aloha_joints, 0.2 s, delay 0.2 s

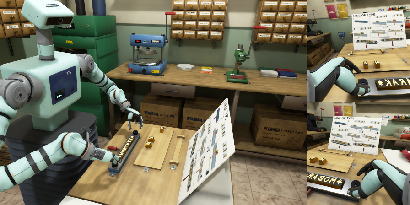R joints 8 51 -32 136 36 -64 105, 374 -137 58, 12 63 -76, 98 -19 0, 26, tips 13 13 105, 13 66 106, 5 37 60. L joints 10 48 -36 138 30 -76 119, 376 130 61, 20 -61 -77, -94 -34 2, 26, tips 13 -13 105, 13 -66 106, 5 -37 60. Torso joints 293. Base. Camera 705 -784 631, -23 89 -40, 97 25 1
[0.174, 0.832, -0.634, 2.408, 0.527, -1.335, 2.078, 0.32, 0.013, -0.013, 0.105, 0.013, -0.066, 0.106, 0.005, -0.037, 0.060, 0.139, 0.898, -0.567, 2.367, 0.633, -1.115, 1.826, 0.32, 0.013, 0.013, 0.105, 0.013, 0.066, 0.106, 0.005, 0.037, 0.060, 0.293, 0.000, 0.000, 0.000]

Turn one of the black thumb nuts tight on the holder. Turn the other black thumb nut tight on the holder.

[0.193, 0.831, -0.633, 2.423, 0.562, -1.392, 2.085, 0.32, 0.013, -0.013, 0.105, 0.013, -0.066, 0.106, 0.005, -0.037, 0.061, 0.232, 1.025, -0.605, 2.341, 0.785, -0.983, 1.670, 0.32, 0.013, 0.012, 0.105, 0.013, 0.066, 0.106, 0.005, 0.036, 0.062, 0.294, 0.000, 0.000, 0.000]
